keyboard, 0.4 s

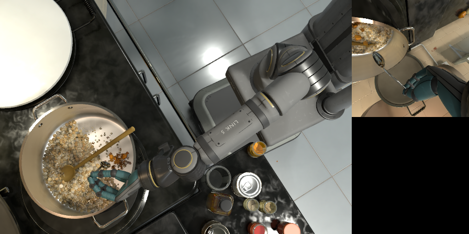R -180 851 23, -94 3 33, -29 40 -87, 0, tips 14 35 104, 19 45 105, 5 44 105. Camera 1209, 0 98 18, 100 0 0

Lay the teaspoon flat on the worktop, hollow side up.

> a3 r1 w10 k5 e3
